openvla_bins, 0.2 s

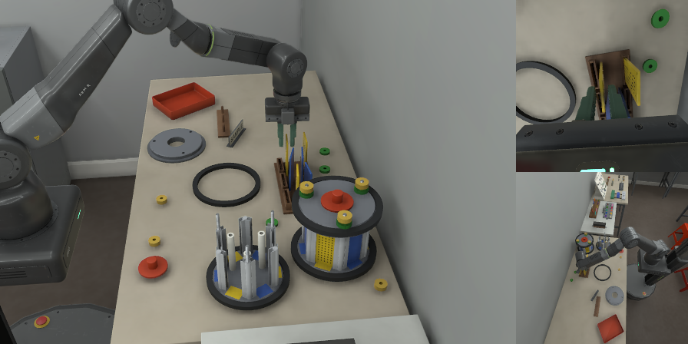R 76 -81 1464, 2 81 59, 100 -2 0, 18. Base. Camera 903, -2 -81 -59

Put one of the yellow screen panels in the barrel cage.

128 128 128 128 128 128 0 128 128 128
